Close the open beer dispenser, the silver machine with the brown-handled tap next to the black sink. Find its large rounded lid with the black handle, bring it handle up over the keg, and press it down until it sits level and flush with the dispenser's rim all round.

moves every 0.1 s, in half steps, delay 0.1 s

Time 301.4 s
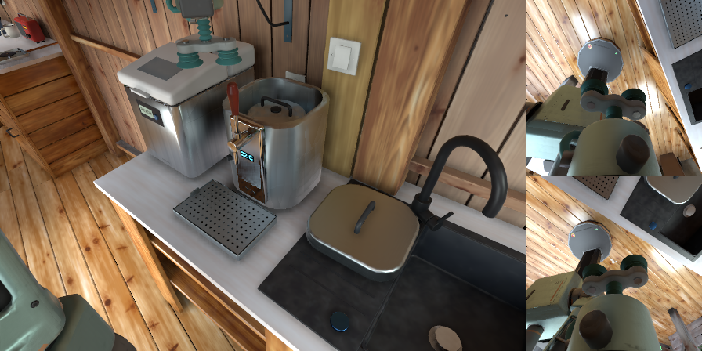C542 R485532347500600499600500510040e437503295 L400541347500600500599500510040e342511303

hold
R507502504 L500500500
R522506505
R543514511
R564522518
R580534524e576502525
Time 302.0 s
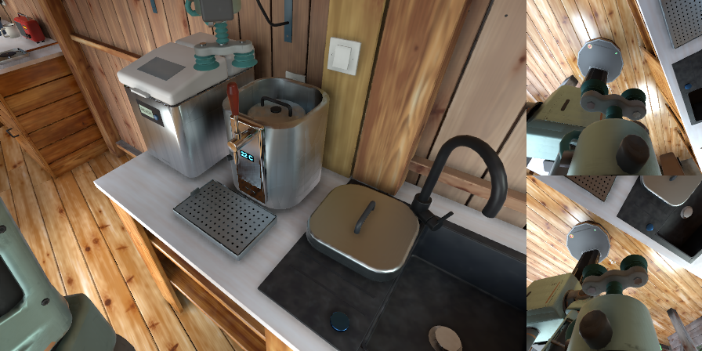C542 R490534348500600499600500510040e441502296 L400541347500600500599500510040e343511303

R589544526500498500500e592504518
R590550527e600508507
R589554526501498498500e596512498
R585558523501496498500
R581560522
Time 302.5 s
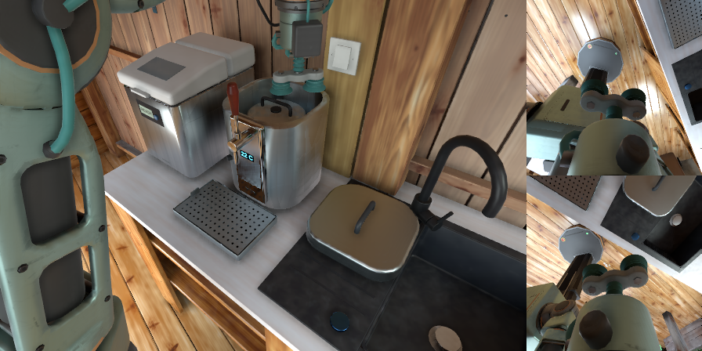C542 R516548355499600499599501511040e465504300 L400541347500600500599500510040e343511303

R580566524501498498500
R577570527501496498500
R575572523
R572574520501496498500
R570576520
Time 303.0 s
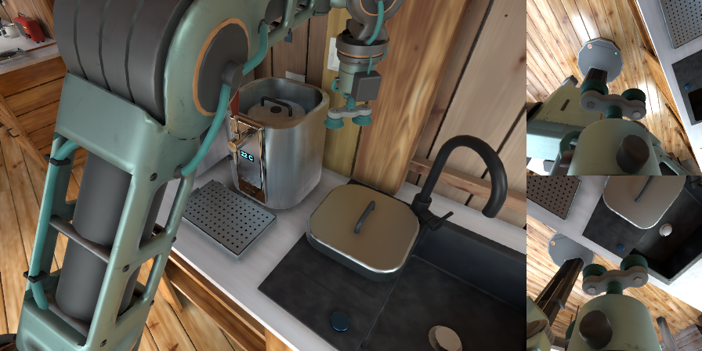C542 R537567361499600498599501514040e486512305 L400541347500600500599500510040e342511303

R567578520501498498500
R566582522501496498500
R564584521
R561586518501498498500
R558586518501496498500e550562522
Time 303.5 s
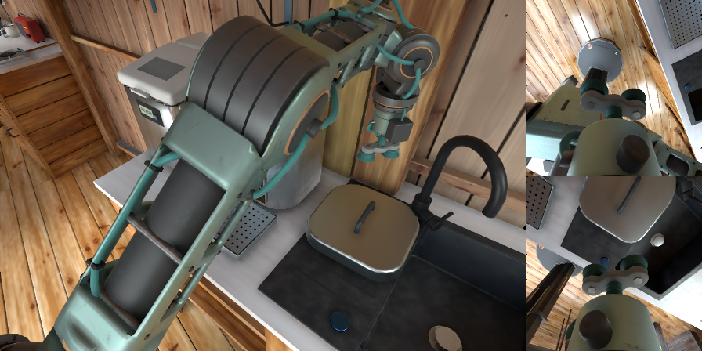C542 R556590366499600499599501517040e501525312 L400541347500600500599500510040e343511303

R555588518503496500500e547566525
R554590517501496498500e540566524
R549592516e536568526
R547594516501498498500
R545596515503496500500
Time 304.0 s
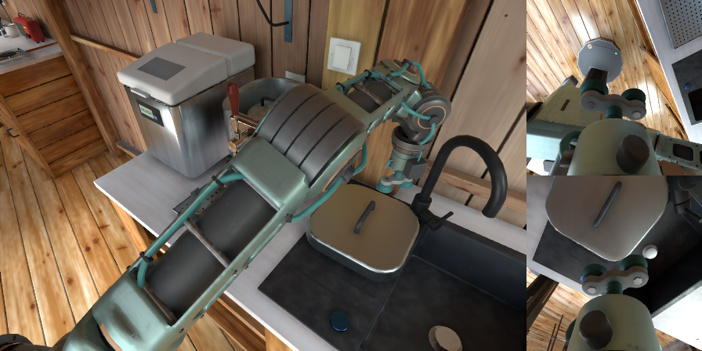C542 R571615370499600499598501520040e513543320 L400541347500600500599500510040e343511303

R541596514
R532588512
R525574508
R518556507
R509538505
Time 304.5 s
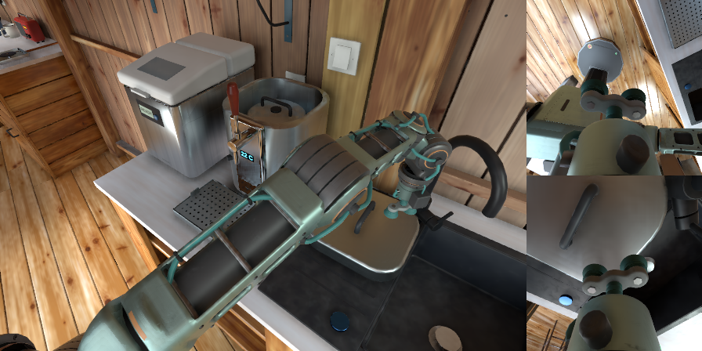C542 R580638373499600499598501521040e519563326 L400541347500600500599500510040e343510303

R503520503
hold
R499500502
hold
hold
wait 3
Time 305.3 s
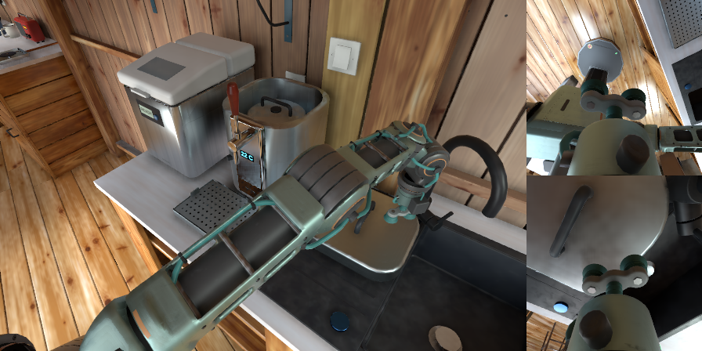C542 R581642373500600500598500521040e520568327 L400541347500600500599500510040e343510303

R497498500
hold
hold
R500502500
R500514503
R499528504
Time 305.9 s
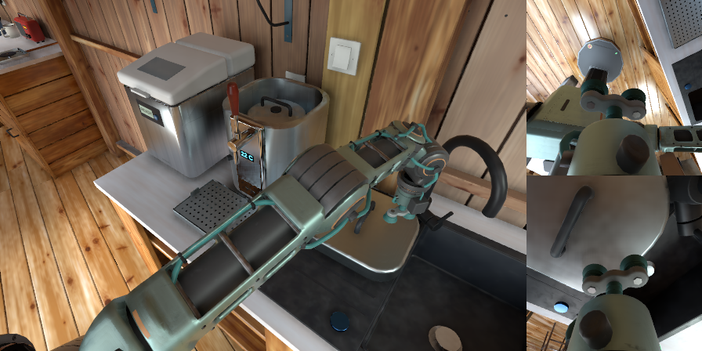C542 R581642373500600500598500521040e520568327 L400541347500600500599500510040e343510303

R499546504
R499558504500500500460
R500556503
R502544501
R500530500
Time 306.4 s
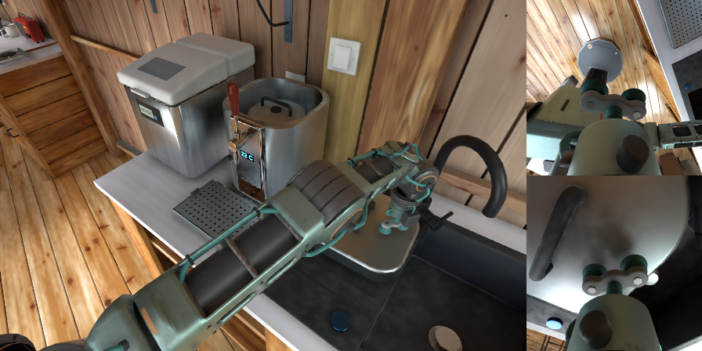C542 R581654374500600500598500521040e521575328 L400541347500600500599500510040e343510303

R498518499
R497508500
hold
R502506501
hold
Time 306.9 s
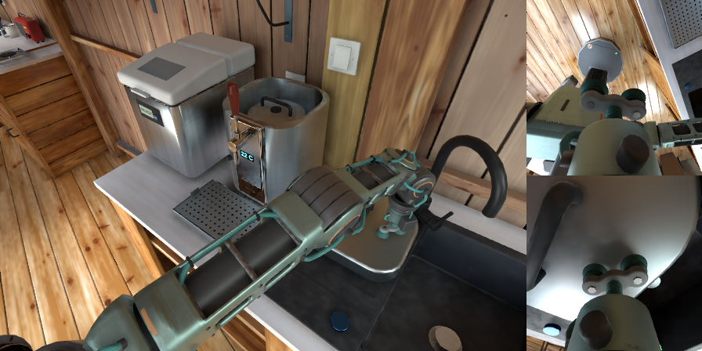C542 R580659374500600500598500521000e521579328 L400541347500600500599500510040e343510303

hold
R503498500
R501488498
R495476496
R485466493
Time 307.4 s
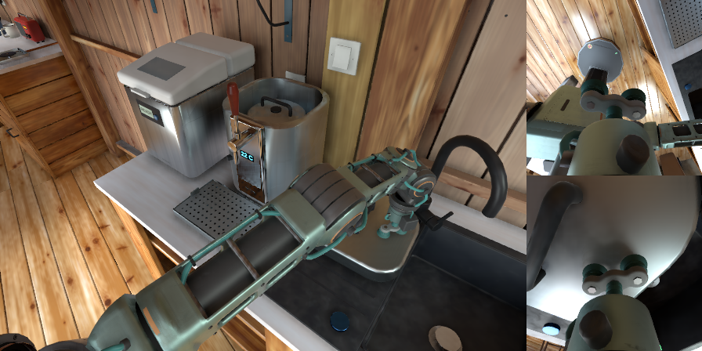C542 R581658374500600499598500521000e521577328 L401541347500600500599500510040e343511303

R482462490
R485464490
R492478493
hold
hold
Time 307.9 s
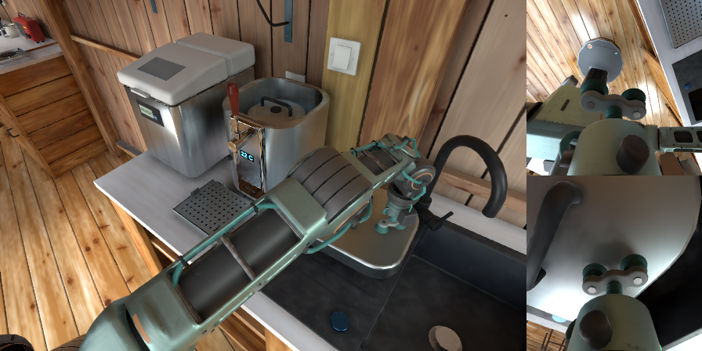C542 R577651372501600500598499522000e521568325 L400541347500600500599500510040e343510303

hold
R498494499 L498498499
R498486499e503498500 L498490499e499492502
R500472500e503482500 L498476499e500478500
R500460500e501464498 L498462499e500464500
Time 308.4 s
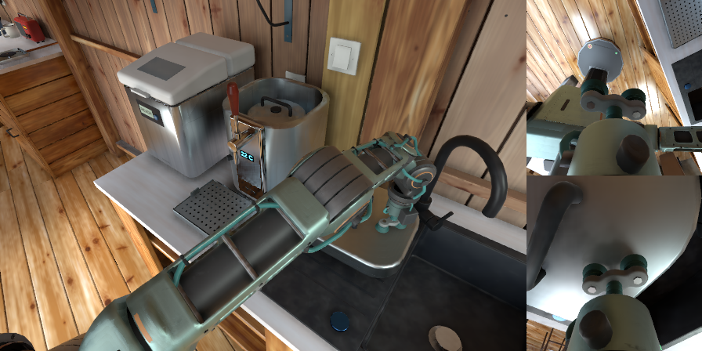C542 R578649372500600499598500522000e521567325 L400540347500600500599500510040e342510303

R498448499e500454497 L500450497e497458503
R500446497e500454497 L498448499e497458503
R498450499e501456498 L498454499e500458500
R500454500e501458498 L500458500e500458500
R500456500502500504500e501458498 L500458500e501458498
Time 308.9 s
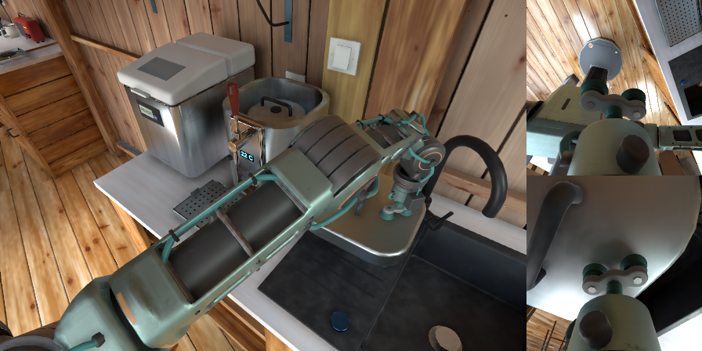C542 R577636372501600499598500522000e521556325 L400527347500600500599500510040e342499303

R500458500e501460498 L500460500e501458498
R500466500e503464500 L500468497e503458497
R498480499e503478500 L500484497e505470497
Re503496500
hold
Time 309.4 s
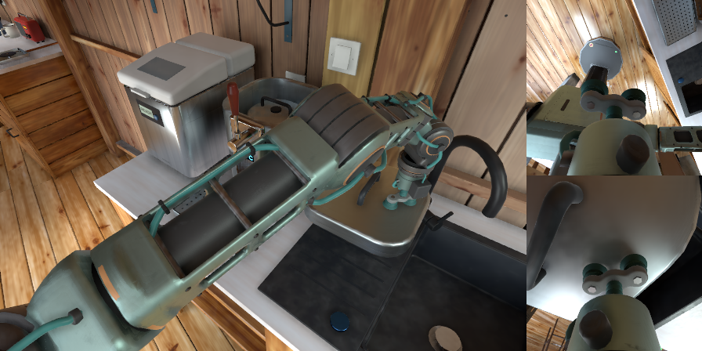C542 R577629372500600499598501522000e521546325 L400519347500600500599500510040e343488303

hold
hold
R497482495502502501500
R492464488502504501500
R484442479502510501500
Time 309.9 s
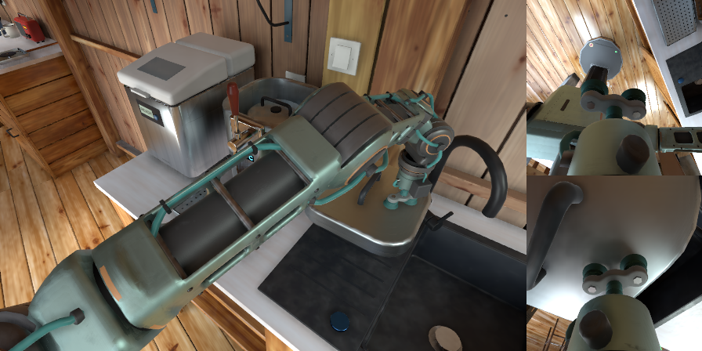C542 R577627372500600499598500521000e522546325 L400519347500600500599500510040e343488303

R479424469502518501500
R479416466502526504500
R480418467502534504500
R481424473500538503500
R483428480499536502500
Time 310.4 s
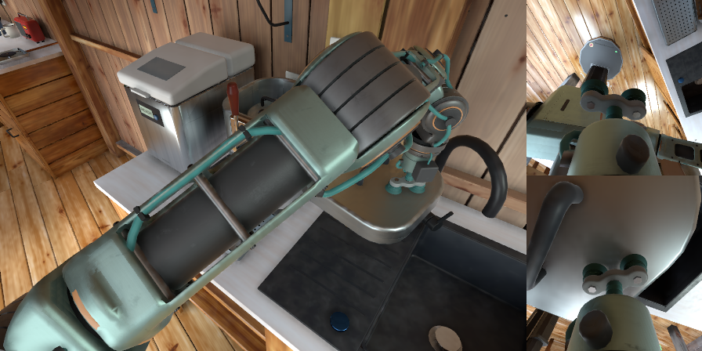C542 R572609365500600500600500502000e522530314 L400519347500600500599500510040e343488303

R486430485500536503500
R485430490502538501500
R484430497502538501500
R482432503502536501500
R478436513502536501500
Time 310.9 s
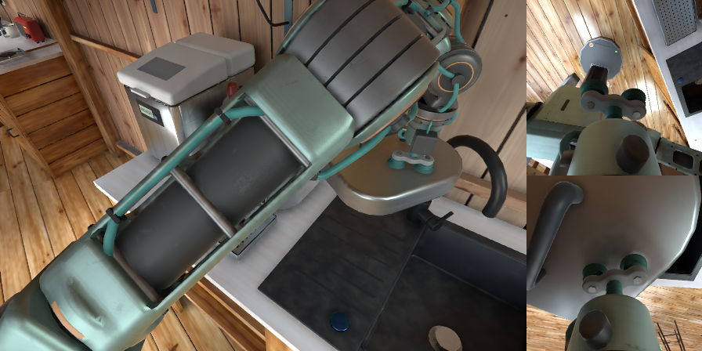C542 R568589362500600500593500463000e518520310 L400519347500600500599500510040e343488303

R472438523502536501500
R464446535502536501500 L499500502
R456454542503536503500
R447464547503536503500e464480524
R441470550502536501500e462480523
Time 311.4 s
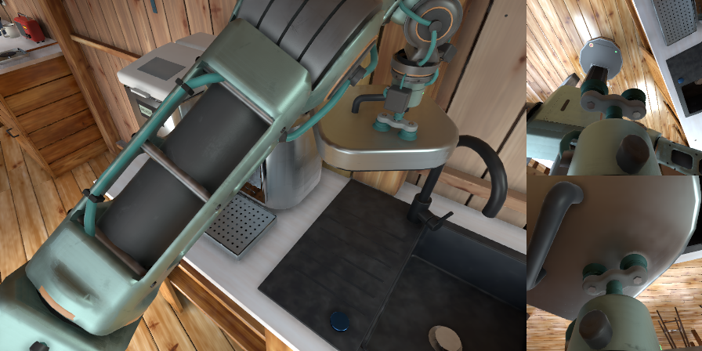C542 R560576369500600500576500435000e510515317 L400519347500600500599500510040e343488303

R437478552503534500500e466484521
R436486553503534500500e470490519
R433492553503536503500e472492521
R432494555503536503500e472496523
R429498558503534500500e469500526
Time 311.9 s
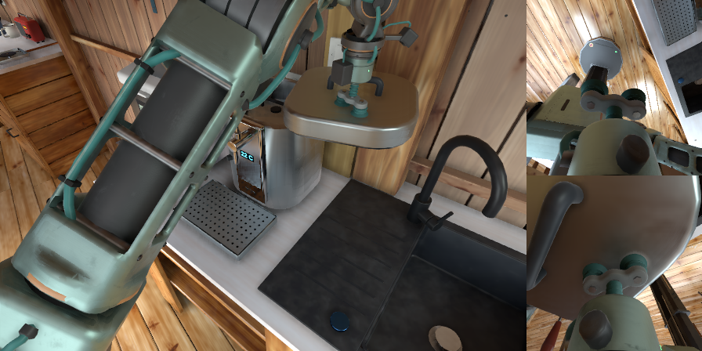C542 R541572385499600499545500411000e500512325 L400519347500600500599500510040e342489303

R425500562503534500500e464504533
R421502567503530500500
R420506569503522500500
R424510567503512500500
R428512565
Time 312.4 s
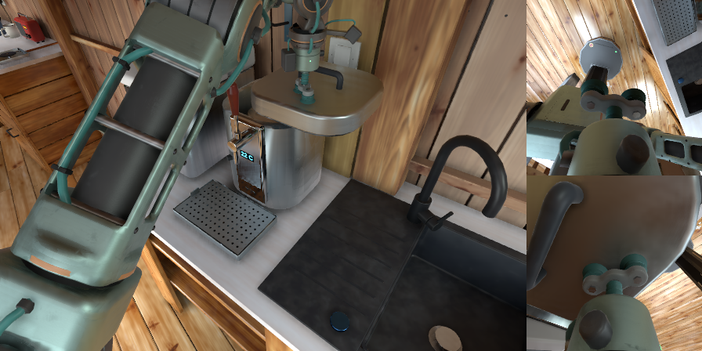C542 R522573402500600499520499402000e488515337 L400519347500600500599500510040e342489303

R433512563
R434512562
R441512560
R450512555
R462510547
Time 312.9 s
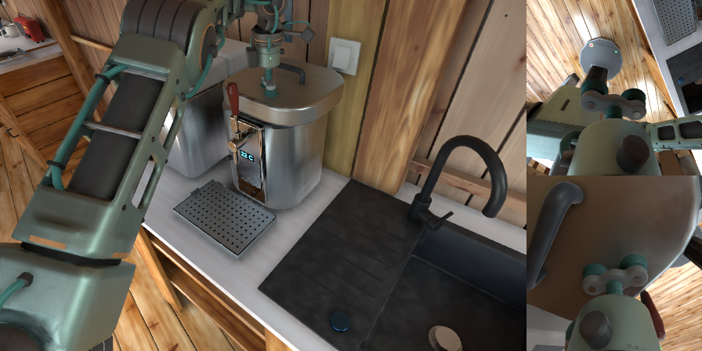C542 R502578421499600499518499402000e473526350 L400519347500600500599500510040e342489303

R476506540
R488502529
R494500519
R498496509
R500494503
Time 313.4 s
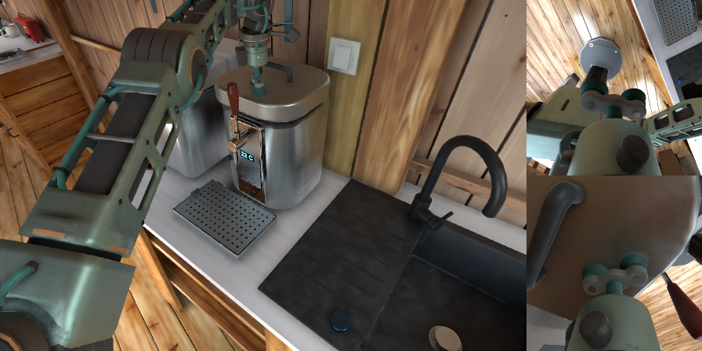C542 R497581429499600500518500402000e468536357 L400519347500600500599500510040e342489303

hold
R500496500503500497500
hold
hold
hold
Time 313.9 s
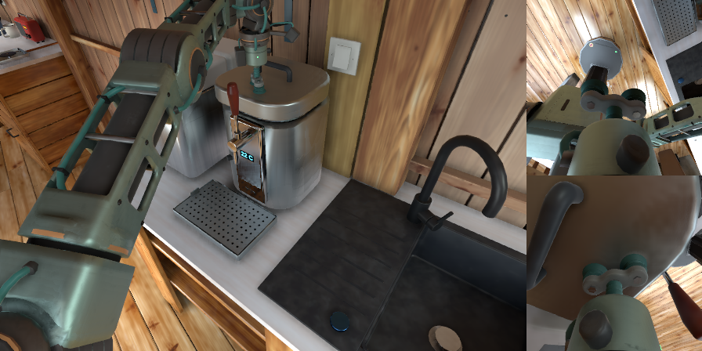C542 R497581430500600500518500402000e467537357 L400519347500600500599500510040e342489303

hold
R503494500503500497500
hold
R501496498
hold
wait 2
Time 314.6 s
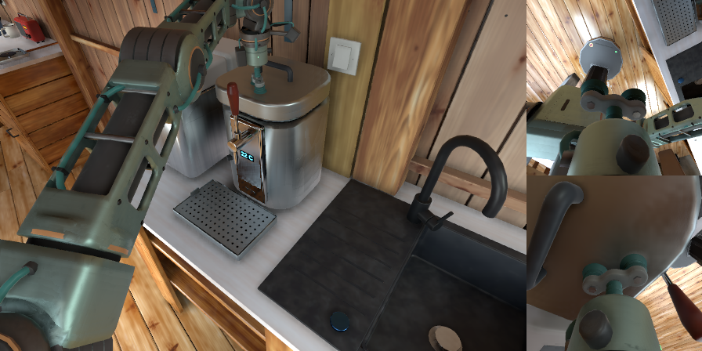C542 R497581429501600500518500402000e467536357 L400519347500600500599500510040e342489303

R502502504
R502508507501500496500
R500510506
R500510503
R500510500
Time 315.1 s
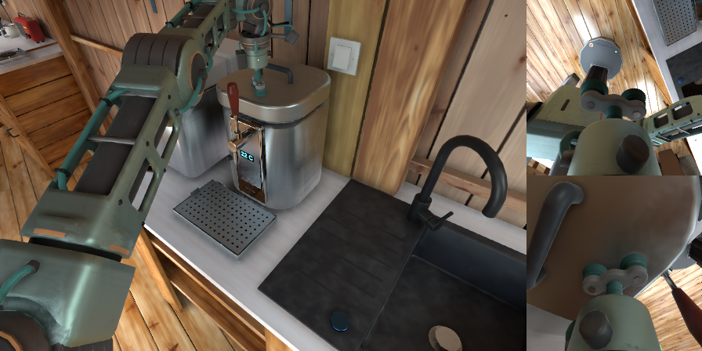C542 R498583430502600500518499402000e467538357 L400519347500600500599500510040e342489303

R500512500
R500518500
R500530503500500500530e500518506
R502536504
R503542505
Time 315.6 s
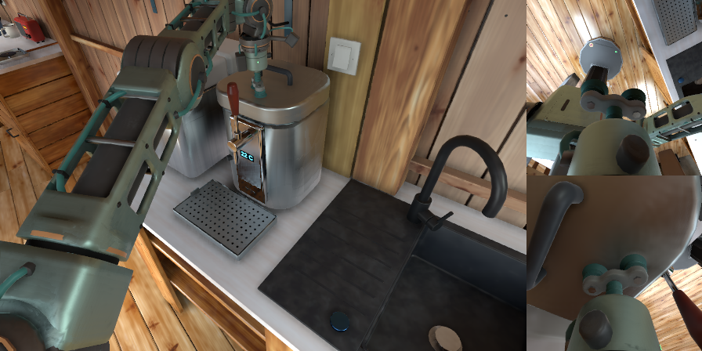C542 R497584430502600501518500402000e467539358 L400519346500600500599500510040e342489303

hold
hold
R503522505
hold
hold
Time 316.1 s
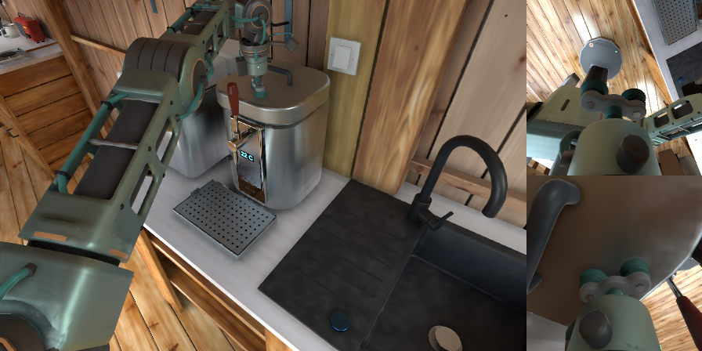C542 R497586430502600501518501402040e467540358 L400519346500600500599500510040e342489303

hold
R502512504
R502504504
R502492504
R502478501
R500464497
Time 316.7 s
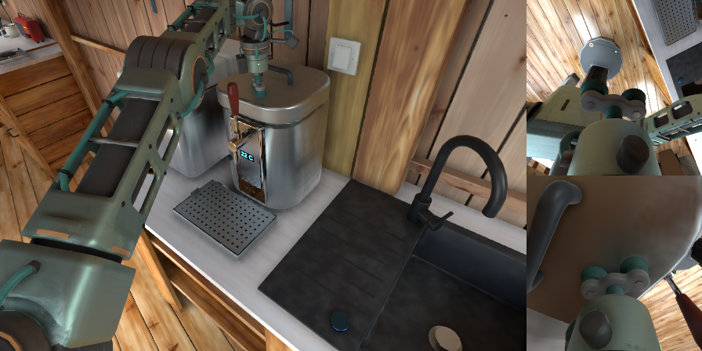C542 R498585430502600501518500402040e467539358 L400519347500600500599500510040e342489303

R498448493
R493430486
R491416479
R489414470
R484418463e484444476
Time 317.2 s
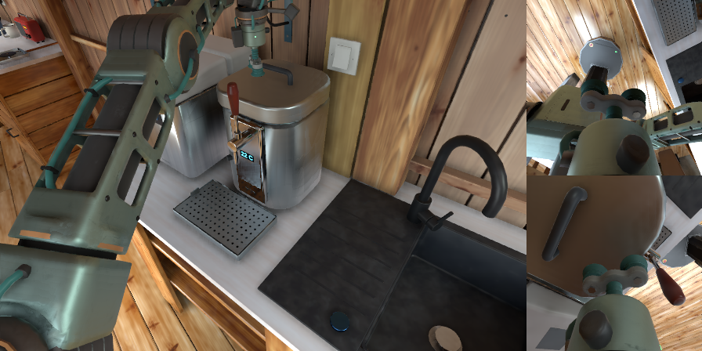C542 R496567427502600500518500402040e466532355 L400519347500600500599500510040e342489303

R483432462
R486448464
R489464472
R494478482
R497490492
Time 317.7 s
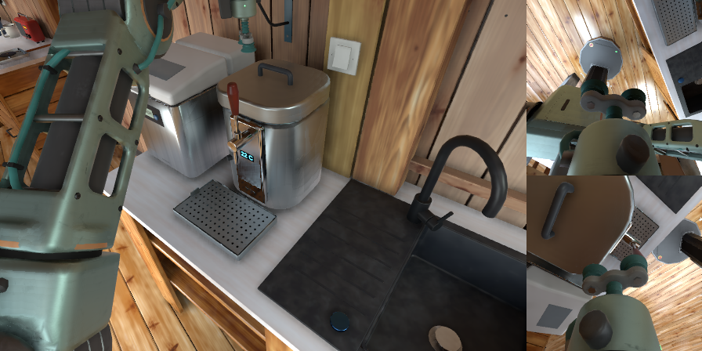C542 R493552419502600501518500402040e462517348 L400519347500600500599500510040e342489303

hold
hold
R500500500
hold
hold
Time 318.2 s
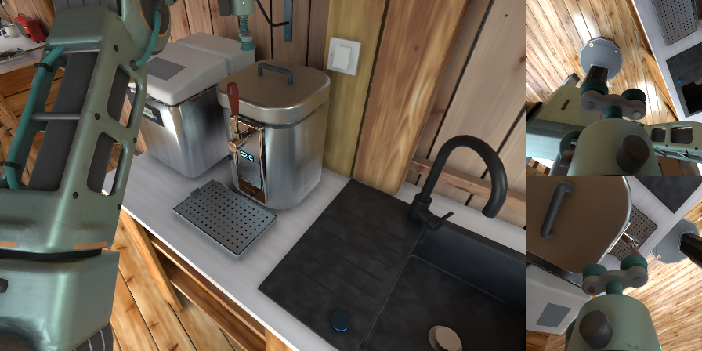C542 R492551418502600500518500402040e461516347 L400519347500600500599500510040e342489303

hold
hold
hold
hold
hold
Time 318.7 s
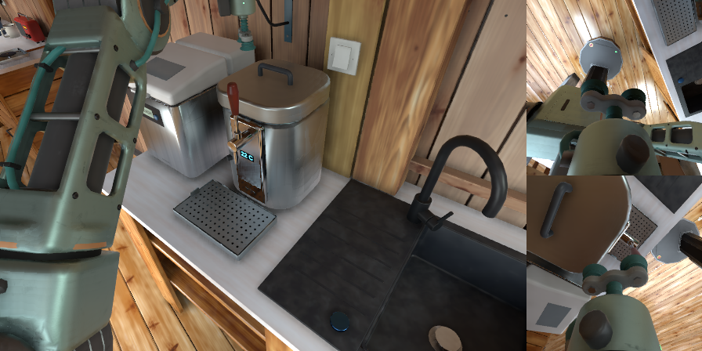C542 R492551418502600500518500402040e461516347 L400519347500600500599500510040e342489303

done
